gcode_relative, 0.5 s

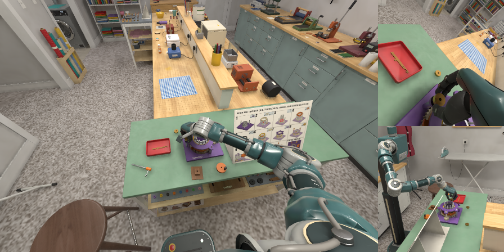R 560 -82 102, 1 2 -100, 94 35 1, 19, tips 15 31 124, 23 64 125, 7 66 125, -10 43 56, -22 42 51. Base. Head -10 50. Camera 129 -17 730, 63 -11 -77, -18 -98 0

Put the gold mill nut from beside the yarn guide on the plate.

G91 G1 X-0.1 Y0.3 Z-0.2 A0.0 B0.0 C0.0 S23.5
M100 (thumb) -1.0 -19.3 5.6
M100 (index) 1.9 10.3 2.2
M100 (middle) 0.1 12.1 3.9
